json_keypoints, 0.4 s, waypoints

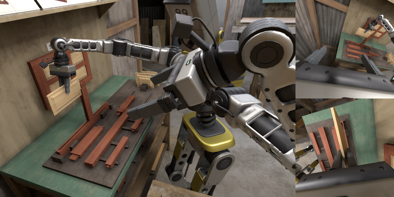R 606 -229 1141, 12 16 -98, 81 -58 0, 16. L 344 328 1363, 65 -55 -52, -59 -80 10, 110. Base. Camera 423 644 1548, -21 -83 -51, -96 27 -5
{"right": {"points": [592.0, -248.1, 1258.7, 591.9, -218.3, 1141.1, 620.8, -238.9, 1141.2]}, "left": {"points": [266.2, 394.1, 1425.4, 305.8, 276.2, 1369.3, 383.1, 379.9, 1356.5]}, "base": [0.0, 0.0, 0.000]}

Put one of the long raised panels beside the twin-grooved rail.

{"right": {"points": [592.2, -248.0, 1144.3, 598.3, -222.5, 1026.8, 614.6, -234.1, 1026.8]}, "left": {"points": [266.1, 394.3, 1425.3, 305.8, 276.3, 1369.3, 383.1, 380.1, 1356.5]}, "base": [-0.2, -0.1, 0.000]}
